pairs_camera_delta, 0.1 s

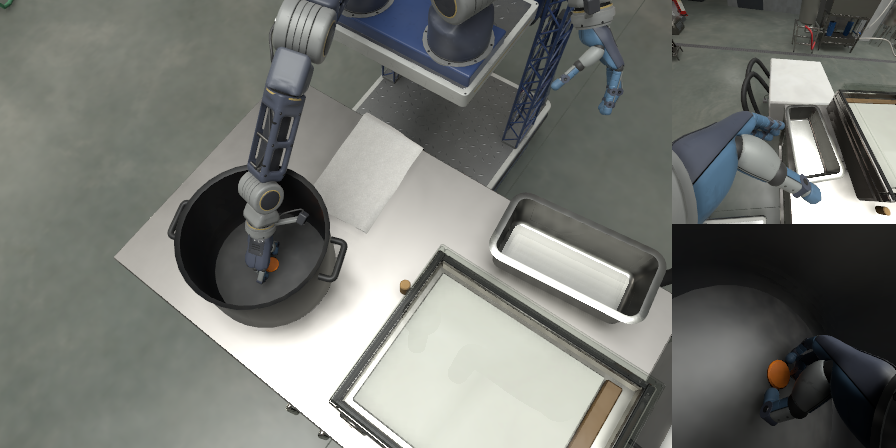R -149 93 1249, 13 31 94, -32 91 -26, 27, tips 13 11 91, 13 66 91, 5 36 62, -8 34 56. L 423 -218 935, -40 83 39, -91 -39 -11, 81, tips 13 10 103, 18 -89 104, 3 -89 105, -11 -90 102. Camera 1164, -10 -40 -91

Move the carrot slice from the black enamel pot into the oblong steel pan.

R: position x=+0 y=+0 z=+1 rotation rx=+0.1 ry=+0.0 rz=+0.0 grip=-6 thumb thumb_x=+0 thumb_y=+5 thumb_z=+0 index index_x=+1 index_y=-5 index_z=+0 middle middle_x=+0 middle_y=+0 middle_z=+0 ring ring_x=+0 ring_y=+0 ring_z=+0 | L: position x=+0 y=+0 z=+0 rotation rx=-0.1 ry=+0.0 rz=+0.0
